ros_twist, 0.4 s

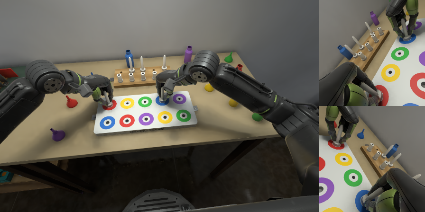R 471 -61 43, -3 12 -99, 82 57 4, 0, tips 15 37 125, 16 58 126, 6 45 63, -10 43 56, -22 42 51. L 472 144 43, -3 -11 -99, -82 57 -4, 1, tips 15 -34 124, 17 -55 125, 6 -45 63, -10 -42 56, -22 -42 51. Base. Camera 92 -8 485, 60 -6 -80, -10 -99 0

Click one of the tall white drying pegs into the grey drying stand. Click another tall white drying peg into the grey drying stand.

right_twist: {linear: {x: 0.002, y: 0.000, z: 0.025}, angular: {x: 0.00, y: 0.00, z: 0.00}}
right_gripper: {position: 0.000}
right_thumb: {thumb_x: -0.002, thumb_y: -0.022, thumb_z: 0.006}
right_index: {index_x: -0.004, index_y: 0.030, index_z: 0.009}
right_middle: {middle_x: 0.000, middle_y: 0.000, middle_z: 0.000}
right_ring: {ring_x: 0.000, ring_y: 0.000, ring_z: 0.000}
right_little: {little_x: 0.000, little_y: 0.000, little_z: 0.000}
left_twist: {linear: {x: 0.002, y: 0.001, z: 0.023}, angular: {x: 0.00, y: 0.00, z: 0.00}}
left_gripper: {position: 0.000}
left_thumb: {thumb_x: -0.005, thumb_y: 0.021, thumb_z: 0.006}
left_index: {index_x: -0.005, index_y: -0.018, index_z: 0.005}
left_middle: {middle_x: 0.000, middle_y: 0.000, middle_z: 0.000}
left_ring: {ring_x: 0.001, ring_y: 0.001, ring_z: 0.000}
left_little: {little_x: 0.000, little_y: 0.000, little_z: 0.000}
cmd_vel: {linear: {x: 0.000, y: 0.000}, angular: {z: 0.000}}
